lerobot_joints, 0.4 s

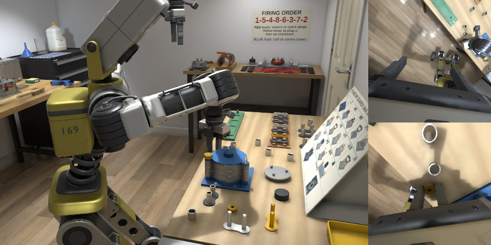R joints 103 -5 -116 81 -72 66 44, 410 77 835, 0 0 -100, 57 -82 0, 27. L joints -10 133 42 84 134 -115 24, 339 340 1229, 0 0 -100, 0 -100 0, 110. Torso joints 344. Base. Camera 54 -972 1366, 21 91 -35, 97 -24 -3
{"right_j1.pos": 102.6, "right_j2.pos": -4.5, "right_j3.pos": -115.9, "right_j4.pos": 81.1, "right_j5.pos": -71.9, "right_j6.pos": 66.1, "right_j7.pos": 43.7, "right_grip.pos": 24, "left_j1.pos": -9.7, "left_j2.pos": 132.6, "left_j3.pos": 41.9, "left_j4.pos": 84.1, "left_j5.pos": 133.8, "left_j6.pos": -115.1, "left_j7.pos": 24.5, "left_grip.pos": 100, "t1.pos": 343.7, "forward.pos": 0.0, "left.pos": 0.0, "turn_left.pos": 0.0}

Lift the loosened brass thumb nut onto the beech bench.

{"right_j1.pos": 102.6, "right_j2.pos": -4.7, "right_j3.pos": -116.1, "right_j4.pos": 81.0, "right_j5.pos": -71.9, "right_j6.pos": 66.3, "right_j7.pos": 43.9, "right_grip.pos": 36, "left_j1.pos": -9.7, "left_j2.pos": 132.6, "left_j3.pos": 41.9, "left_j4.pos": 84.1, "left_j5.pos": 133.8, "left_j6.pos": -115.1, "left_j7.pos": 24.5, "left_grip.pos": 100, "t1.pos": 343.7, "forward.pos": -0.2, "left.pos": 0.0, "turn_left.pos": 0.0}
